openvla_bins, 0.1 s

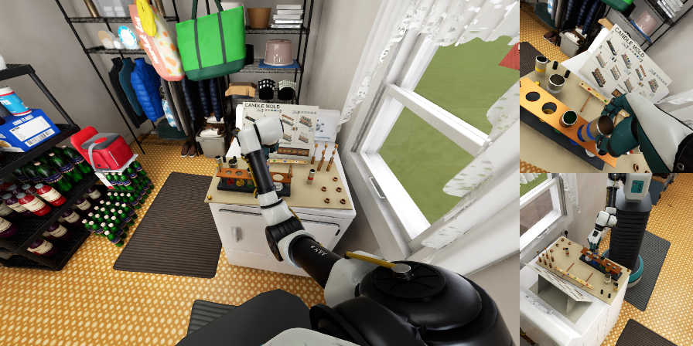R 21 -58 712, 0 72 69, 7 -69 72, 34, tips 15 23 124, 24 72 125, 6 72 125, -10 42 56, -22 42 51. Base. Head -26 43. Camera 1558, 0 -73 -69

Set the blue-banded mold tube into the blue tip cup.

128 128 128 128 127 128 52 128 128 128 128 128 128 128 128 128 128 128 128 128 128 128 128 128 128 128 128
